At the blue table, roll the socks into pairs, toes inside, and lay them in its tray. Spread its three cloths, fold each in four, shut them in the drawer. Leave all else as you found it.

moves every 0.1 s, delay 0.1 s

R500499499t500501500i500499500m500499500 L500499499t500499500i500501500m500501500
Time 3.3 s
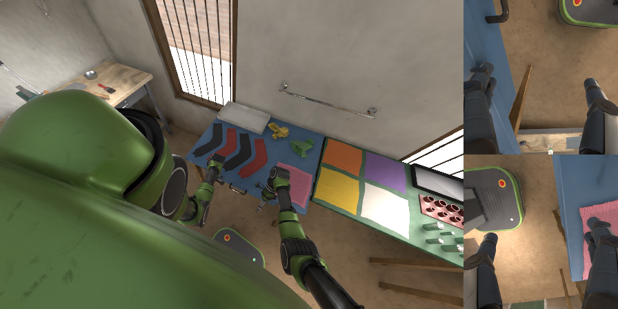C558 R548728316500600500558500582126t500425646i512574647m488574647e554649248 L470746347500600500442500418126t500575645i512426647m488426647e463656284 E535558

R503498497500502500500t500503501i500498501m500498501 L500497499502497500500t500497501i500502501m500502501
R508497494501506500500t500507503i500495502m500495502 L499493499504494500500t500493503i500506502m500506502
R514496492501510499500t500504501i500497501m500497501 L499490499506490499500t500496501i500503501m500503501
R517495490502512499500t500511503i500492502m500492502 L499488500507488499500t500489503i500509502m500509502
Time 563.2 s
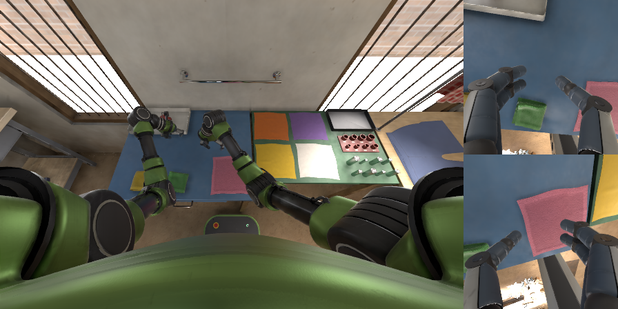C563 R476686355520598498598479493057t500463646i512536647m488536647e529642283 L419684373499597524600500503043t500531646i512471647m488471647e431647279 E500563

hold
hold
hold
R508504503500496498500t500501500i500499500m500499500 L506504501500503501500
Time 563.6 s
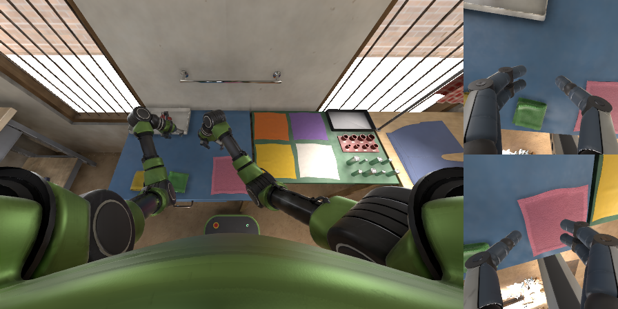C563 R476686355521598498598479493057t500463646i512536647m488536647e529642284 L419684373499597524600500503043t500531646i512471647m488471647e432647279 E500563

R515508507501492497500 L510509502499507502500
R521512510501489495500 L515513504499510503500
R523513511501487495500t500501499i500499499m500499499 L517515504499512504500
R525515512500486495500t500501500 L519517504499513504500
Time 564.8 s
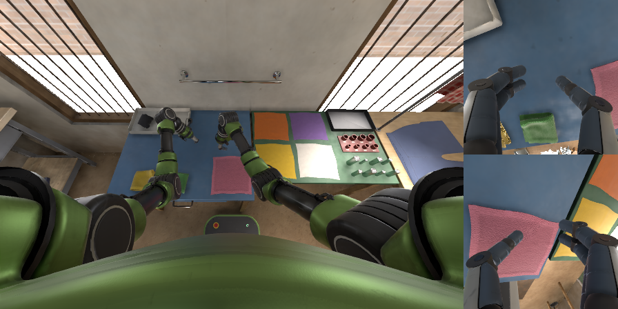C563 R499702366531594511585467542052t500465646i512534647m488534647e534641289 L438701375499598519590509458044t500531646i512470647m488470647e437645286 E500563

R526520504496479500500t500501500 L529520495497519503500
R525520502495479501500i500499500 L530520493497519502500
R524519500495480502500 L530520491497520501500
R522519498494480503500t500505499i500496499m500497499 L530519490497520501500
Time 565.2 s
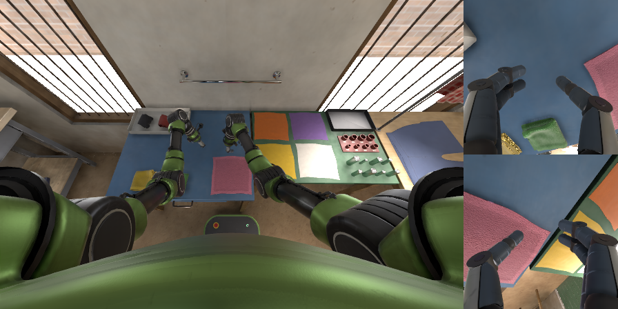C563 R508710368528595514571470564051t500466646i512533647m488534647e536640291 L448709374500599516578510438044t500531646i512470647m488470647e440644289 E500563

R521519496494480505500t500501500i500499500m500499500 L529518488496520501500
R519518494494481506500i500499500m500499500 L528518487496519501500
R518517493494481506500t500499500m500499500 L527517486496519500500
R517516491493482507500m500499500 L526516485496519500500
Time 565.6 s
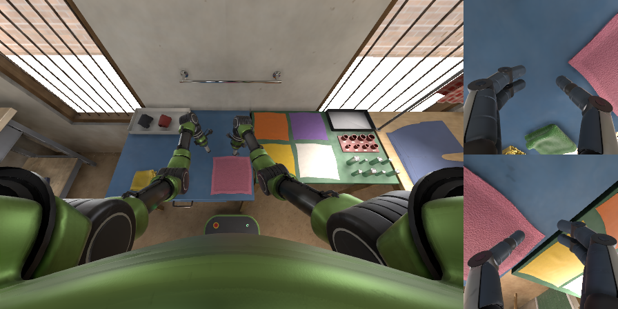C563 R515717367519597512555479581048t500467646i512532646m488532646e539640293 L458716370502599511561507421044t500531646i512470647m488470647e444642292 E500563

R515515490493483507500t500501500 L525515484496518500500
R514513488493484508500 L524514483496517500500
R512512488494485508500 L523512484496517499500
R511510488494486508500i500499500m500499500 L520511484496516499500
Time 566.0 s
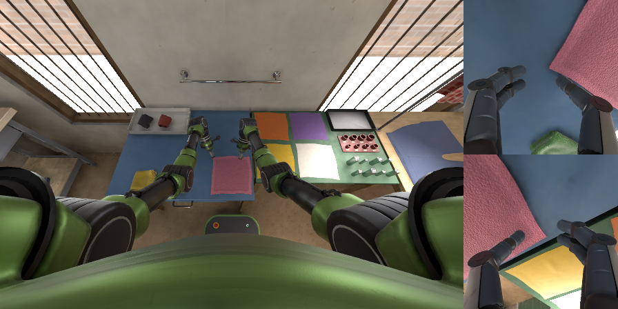C563 R520722363508599507538490592047t500468645i512532646m488532646e542639295 L466721364504600505542503409044t500531646i512470647m488470647e448641294 E500563

R510509488494488508500 L519510484496515499500
R509507488494489508500 L517509484496513500500
R507506488495490508500 L514508485497511500500
R505504491 L509504490498508500500
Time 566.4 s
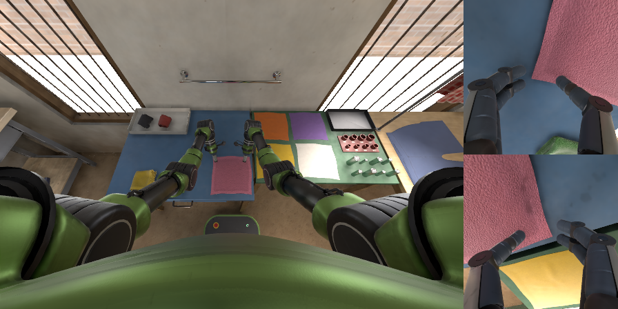C563 R526726361497600500525500597046t500468646i512531646m488531646e547639298 L476725361505600500525499403044t500531646i512470647m488470647e455639298 E500563

hold
hold
hold
R499499499500500500500 L500499499
hold
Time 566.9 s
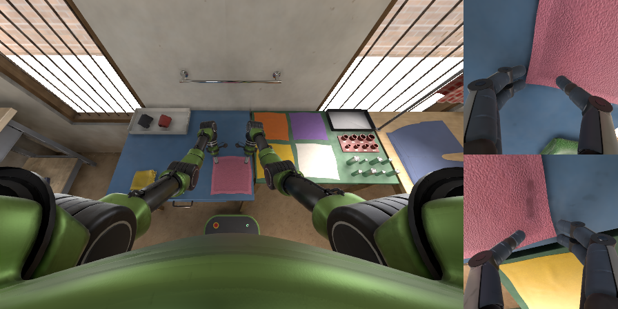C563 R527727359494600498521503598046t500468646i512531646m488531646e548639298 L478726359505600498520497402044t500531646i512470647m488470647e456639298 E500563

hold
L501499499
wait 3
R500503499 L500503499
R500506499 L500507499
R500510499500500499500 L500510499
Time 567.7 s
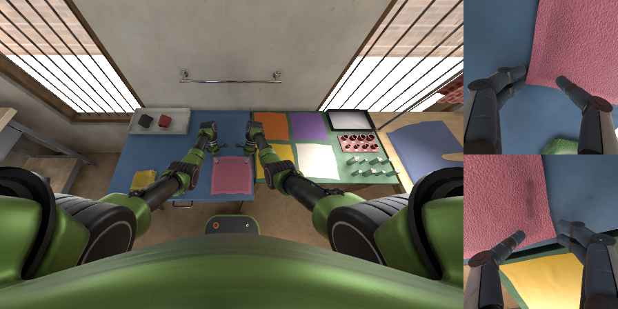C563 R526727359494600498521503598046t500468646i512531646m488531646e548638299 L478727359505600498520497402044t500531646i512470647m488470647e457639299 E500563

R499512499 L499512499500500501500
R499512499 L499512499
R500510499500500499500 L499510500
R500506499 L500506499
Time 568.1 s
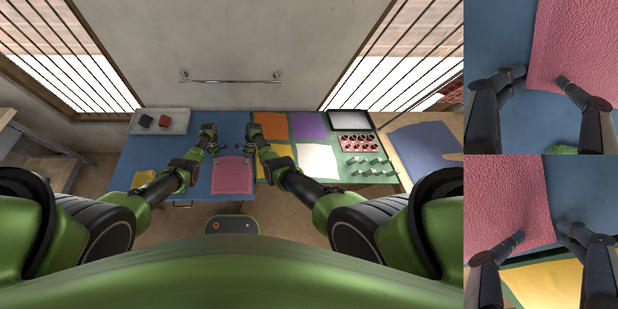C563 R526731360495600498521503598046t500468646i512531646m488531646e547636302 L478731360505600498520497402044t500531646i512470647m488470647e457637302 E500563

R500503498 L500503498m500499500
Li500499499
Rm500501501 L500503498499500500500
hold
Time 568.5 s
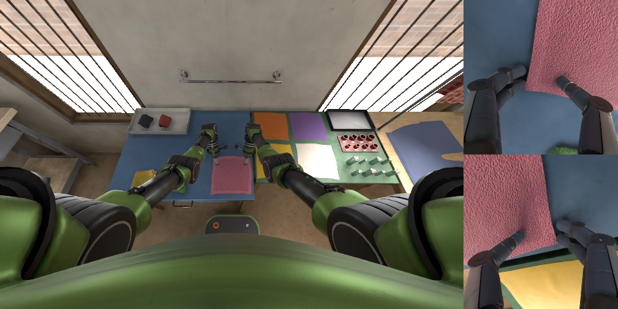C562 R522733362496600498520503598046t500468645i512531646m488530646e543635307 L473733362504600498521498402044t500532646i512470647m488470646e454636305 E500563

Lm500498501
hold
Lm500499501
R500503497t500505499i500496499m500497500 L500502497t500495499i500503500m500503500
R500503496t500510498i500492499m500493499 L500503496t500489498i500507499m500507499
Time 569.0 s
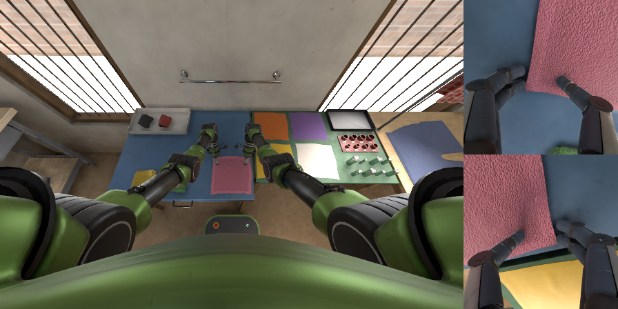C563 R526732360496600498521503598046t500468645i512531646m488530646e546634305 L478732361504600498520497402045t500532646i512469646m488471646e458635305 E500563

R500503495t500514497i500490498m500490499 L500503495500500500500t500486496i500510498m500510498
R500503494t500512497i500491498m500490498 L500503493t500488497i500509498m500511498
R500503493t500510498i500492499m500491499 L500502493501500500500t500491498i500508499m500509499
R500502493500500500500t500507498i500493499m500492499 L500501494t500493499i500506499m500507500
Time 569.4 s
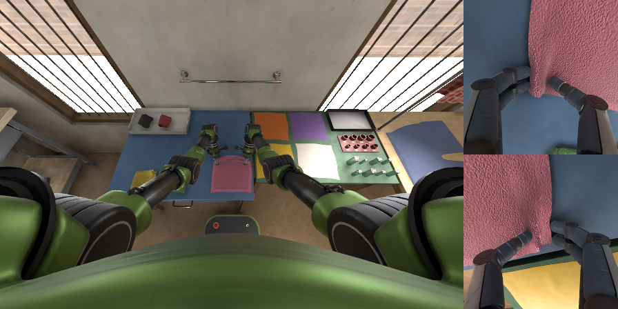C563 R526732359496600498521503598024t500480642i512521645m488522644e546635303 L478732359504600498520497402023t500519642i512479644m488479644e458636303 E500563

R501501494t500506499m500493500 L501501495t500495499i500506499m500506500
R501501495501500500500t500505499i500495499m500494500 L501501495t500495500i500505500m500505500
R501501495t500504500i500496500 L500501495t500497500i500503500
R500501495501500500500t500501501i500498500 L500501495501499500500t500500501i500500501m500501501
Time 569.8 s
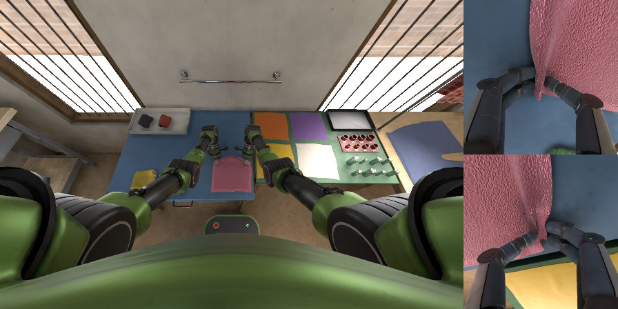C563 R523732356496600499521502598011t500487641i512515644m488515644e544637299 L475732356504600499520498402010t500513642i512485644m488486644e455637299 E500563

Rt500499502i500500501m500500501 Lt500502502i500499501m500499502
Rt500497502i500501501m500501501 Lt500504503i500498502m500498502
Rt500496503m500502502
Ri500501501 Lt500504502
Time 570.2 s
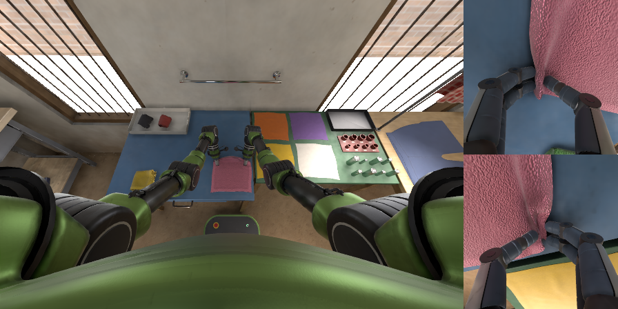C563 R526733357496600500521501598010t500488642i512515645m488515644e547638299 L478732358504600500521499402010t500513643i512484645m488486645e457639299 E500563

Rt500495503i500501501
Rm500502501 Lt500504502
R500503496t500495502i500501500m500503501 L500502496t500505502i500499500m500498501
R500503494501500500500i500501500 L500502495m500497501
R500503493t500495502 L500503493501500500500t500505502i500499501
R500503493t500497502i500498500m500500501 L500503493t500503502i500501501m500500501
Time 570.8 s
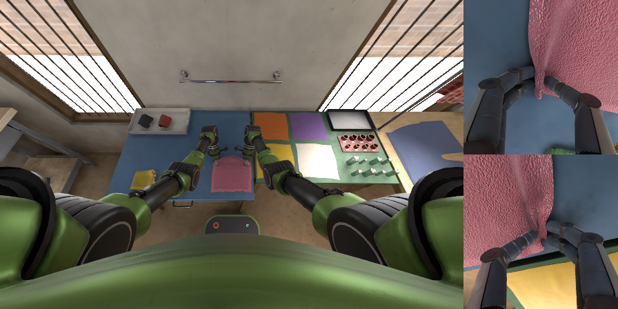C563 R525732357496600500521501598012t500487643i512517646m488515645e547639298 L478732358504600500521499402012t500514643i512484646m488485645e457639298 E500563

R500504493t500500501m500498500 L500503493t500500501i500502499m500501500
R500504493t500504499i500494499m500494499 L500503493t500495499i500506498m500506499
R500504493t500508497i500491497m500490497 L500503494t500491497i500509497m500510498
R500503493 L500503494m500509498
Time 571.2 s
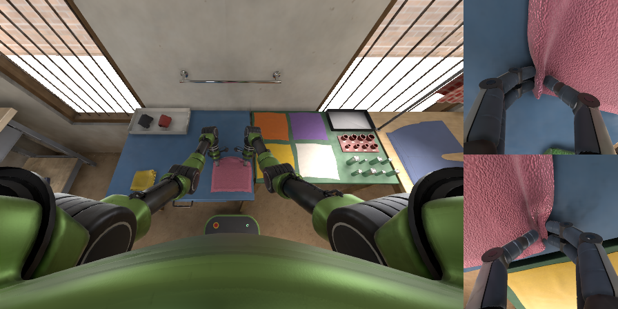C563 R525732356496600501521500598010t500489643i512515646m488516646e547640296 L479732356504600501521500402009t500511643i512485645m488485645e457641296 E500563

R500503495t500506498i500494498m500493498 Lt500494498i500507498m500507498
Ri500495499m500494499
Lt500495498
Ri500495498 Li500506498m500506498
Rt500505499i500494498
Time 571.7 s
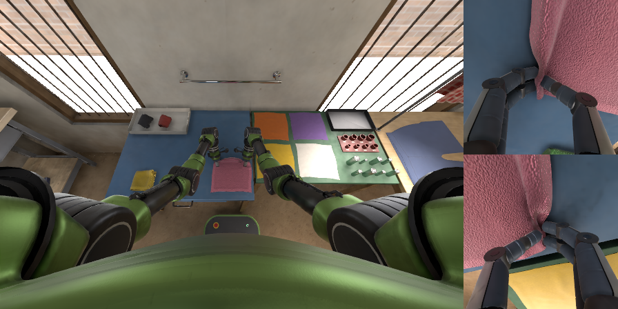C563 R525733355496600501521500598001t500493642i512510645m488511645e547641295 L479733355504600501521500402001t500507642i512489645m488489644e457642295 E500563

hold
Rm500494498
Rt500505498m500493498
Ri500494498
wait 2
R501500496502500501500 L500499497501501499500
R501496496503500502500 L500496496503501498500
R501493495504499502500t500506498 L499492495505501498500
R501490495505499503500 L499489495505501497500
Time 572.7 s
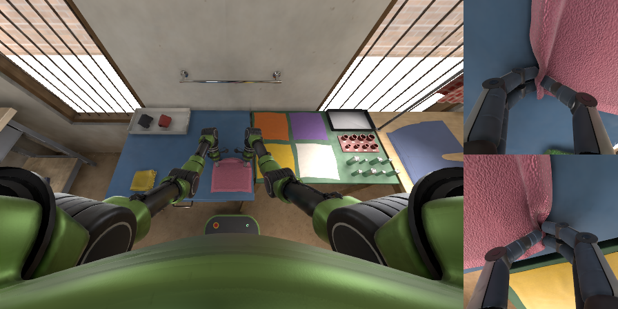C563 R522732353495600503521498598000t500493642i512510645m488510645e545642290 L476732353505600503520502402001t500508642i512489645m488490645e454642290 E500563

R501489494506499503500i500494498 L499489495506501497500i500506498
R500489494506499504500m500493498 L499489495506501496500
R500489495506499504500 L500489494506501496500
R501489495507499504500i500493497 L500489494506501496500
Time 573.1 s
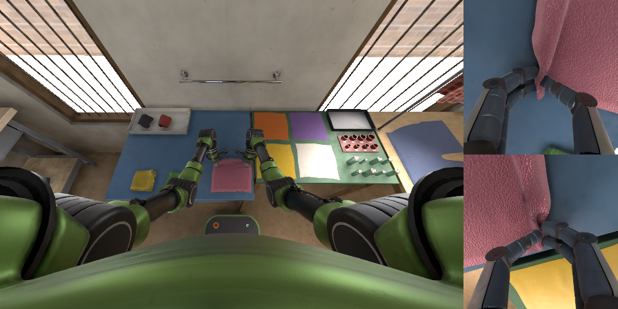C563 R525728353491599509520493598000t500493643i512510645m488510645e550647285 L479728354509599510519508402001t500508642i512489645m488490645e454647285 E500563

R501490494507499503500t500507497m500493497 L500490494507501497500
R501490493507498503500 L499491493508502497500
R500491492508498503500 L499491493508502497500
R500491492508498502500 L499491492508502498500
